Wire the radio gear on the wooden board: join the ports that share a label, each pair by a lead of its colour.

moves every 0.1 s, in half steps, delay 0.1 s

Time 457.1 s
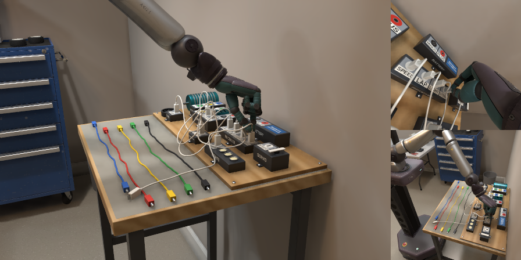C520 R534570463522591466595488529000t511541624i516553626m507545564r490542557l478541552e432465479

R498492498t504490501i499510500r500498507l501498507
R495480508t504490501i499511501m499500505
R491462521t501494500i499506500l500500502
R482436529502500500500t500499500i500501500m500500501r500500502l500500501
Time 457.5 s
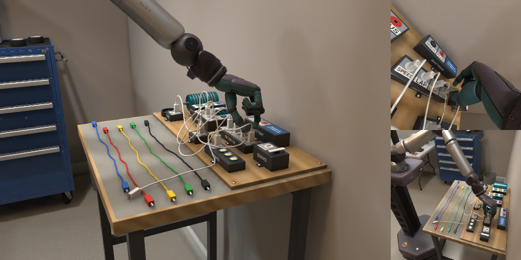C520 R533568465522591466595488529009t516530624i515564625m506544574r490540565l479539559e431464479

R468414534506500502500
R440414532512498505500
R412426527517496509500
R387450527523494511500
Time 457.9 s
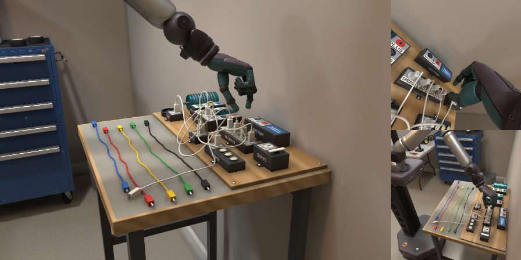C520 R527556470521593470595488529008t515531625i516563625m506544574r490540566l479539560e425455479

R375470528525494513500
R370486530529494512500
R370494532531494514500
R370500534533494516500
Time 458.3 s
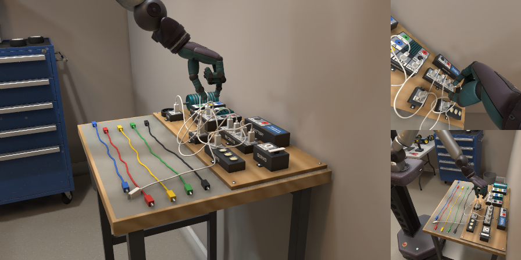C520 R507551475516597484595490531008t515531625i516563625m506544574r490540566l479539560e416439470

R370504536533492516500
R372508538535492518500
R374512540535492518500
R374516544535494518500
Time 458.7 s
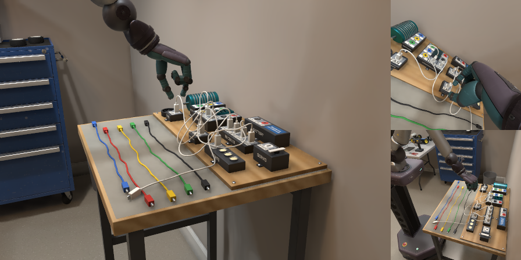C520 R486552482507600502594492533008t515531625i516563625m506544574r490540566l479539560e412429456

R377520546535494518500
R377524548535494518500
R379526548535494520500
R379528550535494520500
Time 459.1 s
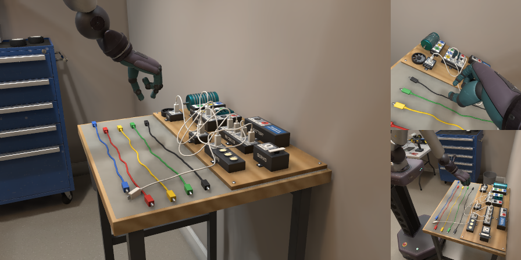C520 R466556491498598521594495535008t515531625i516563625m506544574r490540566l479539560e414427446

R379530552535496518500
R381536553533496518500
R383542553531496516500
R387550553527496516500e576572537
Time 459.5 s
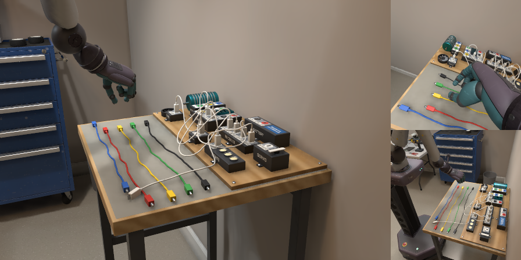C520 R446561500487591539593497536008t515531625i516563625m506544574r490540566l479539560e421430444

R395556551525496515500e579586549
R413558545521498511500
R430558538517498509500
R454552529
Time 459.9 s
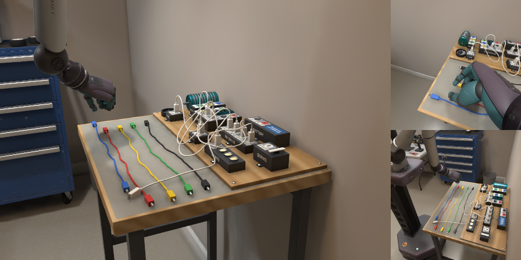C520 R430570509480584550593499538008t515531625i516563625m506544574r490540566l479539560e433443451

R471544520
R487530511
hold
hold
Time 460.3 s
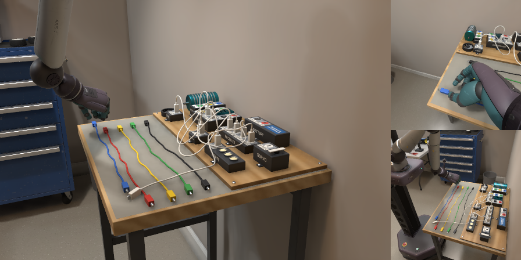C520 R425576513478582553592500538008t515531625i516563625m506544574r490540566l479539560e439454458

R498500498
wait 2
R493512508
R489524517
R487532523
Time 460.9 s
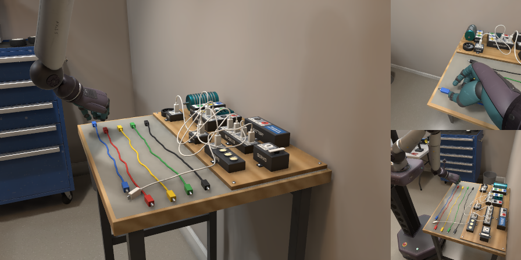C520 R425577513478582553592500538008t515531625i516563625m506544574r490540566l479539560e439455459

R489530521
R493526512
R494520506
hold
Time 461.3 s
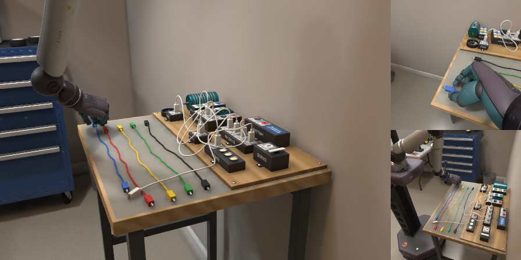C520 R423582517478582553592500538008t515531625i516563625m506544574r490540566l479539560e441461464

hold
hold
Rt499506500i500496500
hold
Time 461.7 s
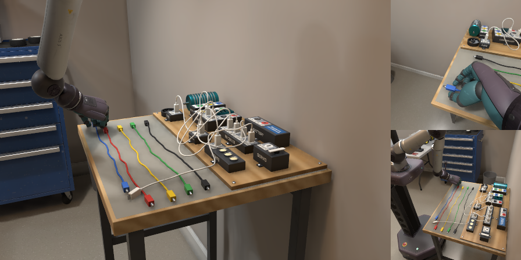C520 R423583517478582553592500538007t516531625i516562625m506544574r490540566l479539560e441462464

Rt499506500i500495500
Rt499508499i500495500
Rt499508499i501495500
Rt499507498i500496499
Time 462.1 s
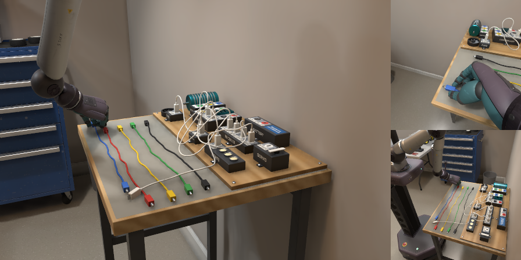C520 R423583517478582553592500538002t516534626i516558626m506544574r490540566l479539560e441462464

Rt500515494i502488495m500500498r500500498l500501498
Rt501523491i504480491m500500497r500500497l501500497
Rt501526490i504478490m500500497l501500497
Rm500500497r500500497l501500497
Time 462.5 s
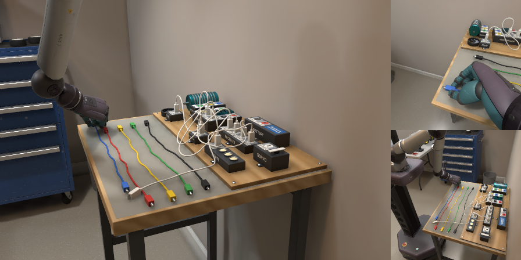C520 R423584517478582553592500538000t516535625i519556625m506544572r491540564l479539557e441462464

Rm500500497r500500497
Rt502525490m500500497l500500498
Rm500500497r500500497l500500498
hold
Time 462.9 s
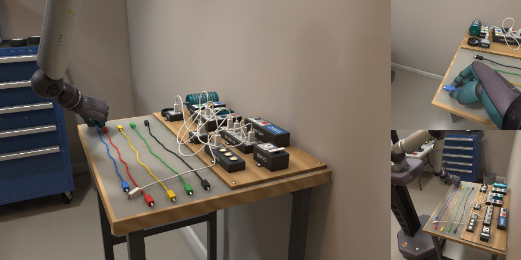C520 R423583517478582553592500538000t516535625i518556625m506544567r491540560l479539554e441463464

Rm500500497r499501497l500501498
R502494498
R504480498t503525490m500500497
R512458497496498498500m500501498r500501499l500501499
R526434496490496495500t504518494i501485494m500501498
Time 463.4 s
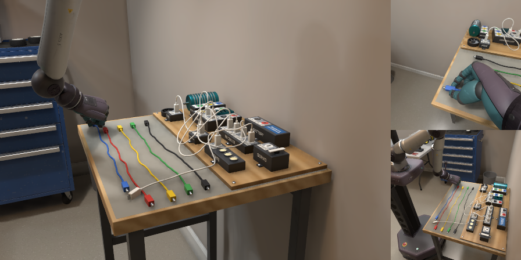C520 R423583517478582553592500538000t515536625i518556625m507544565r490541558l479540552e441462464

R548420497479492489500t503512496i500491496r500501499l500501499
R570414496469490484500r500501499
R586418497463488482500
R592428496461486480500t502511497r500501499
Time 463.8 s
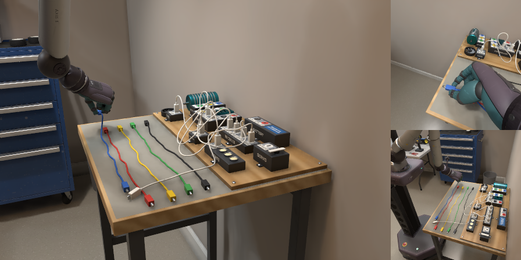C520 R430572517480588544591500542001t517536625i517558625m507545563r490542556l478542551e431445459

R594438496459486480500
R592448496461486478500t501511497i501489497
R590454498460486476500t501514496i502487496
R588460499460486476500t501516494i502484494
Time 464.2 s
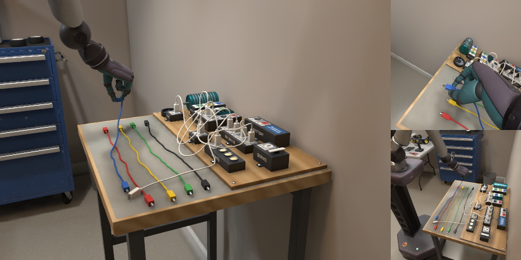C520 R445562515488597522587500549001t517536625i516558625m507545563r490542556l478542551e415431459

R588464501460486476500t501518494i503482493
R586466505462486474500t501520492i503480491
R587470507462486472500t502522491i504478490
R587472509464486472500t502523491i505477490
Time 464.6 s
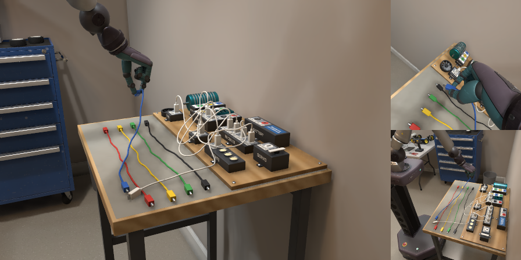C520 R460557515500600500583500555000t517537625i516558625m507545563r490542556l478542551e401430470

R589474511464486470500i504477490
R589478513464488470500
R589482517464486470500
R590486523464486470500
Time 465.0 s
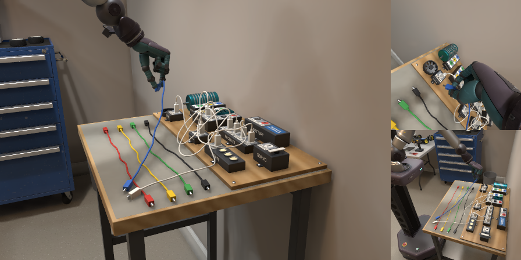C520 R475553516516597480579500562000t517537625i518558626m507545563r490542556l478542551e391438484

R594492528466486468500
R596500532466486468500
R598516534468486466500
R600534530468486468500
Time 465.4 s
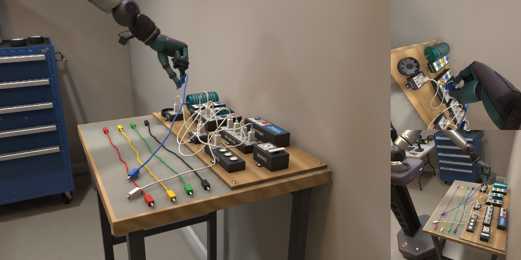C520 R491551520533587464574500568000t517537625i519558626m507545563r490542556l478542551e387452498

R594550524472488470500
R579562513476488473500
R558562502483492481500
R540554496
